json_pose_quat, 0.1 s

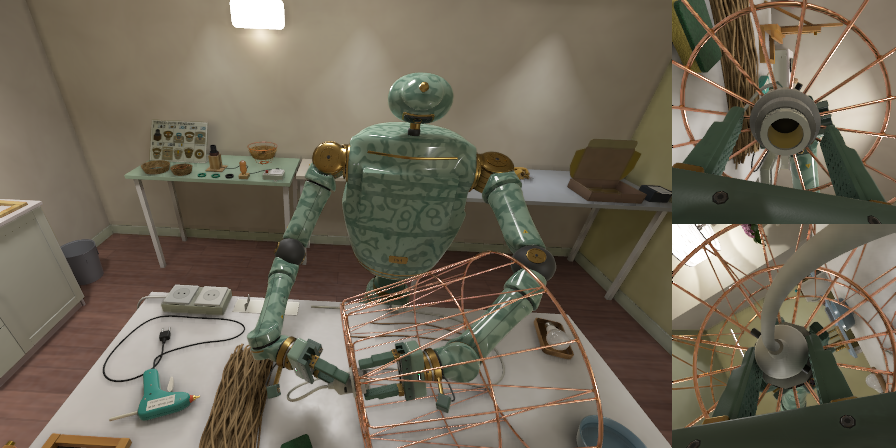R 572 -129 164, 36 93 -1, -25 9 -96, 38. L 564 -80 170, 27 -95 -15, -23 -22 95, 68. Base. Camera 988 -114 794, -86 -9 -51, -13 99 3
{"right": {"position": [0.572, -0.129, 0.164], "rotation": [0.704, -0.673, 0.223, -0.032], "gripper": 0.038}, "left": {"position": [0.564, -0.080, 0.170], "rotation": [0.625, 0.760, -0.002, 0.180], "gripper": 0.068}, "base": [0.000, 0.000, 0.000]}

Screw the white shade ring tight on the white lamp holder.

{"right": {"gripper": 0.000}, "left": {"position": [0.564, -0.080, 0.171], "rotation": [0.625, 0.759, -0.004, 0.183]}}
